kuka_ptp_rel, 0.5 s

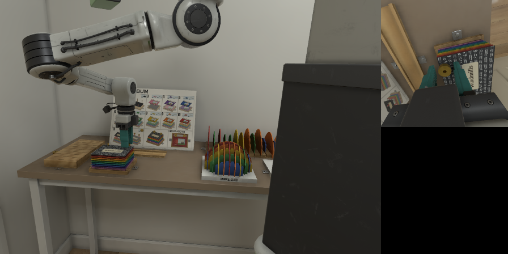R joints -69 77 111 109 -71 -75 82, 694 77 62, 0 0 -100, -80 60 0, 36. Torso joints 486. Base. Camera -209 325 372, 83 -50 -25, -51 -86 4

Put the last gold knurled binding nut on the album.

PTP_REL {A1 -0.10, A2 0.72, A3 -0.85, A4 0.83, A5 -0.82, A6 -0.74, A7 -0.27}
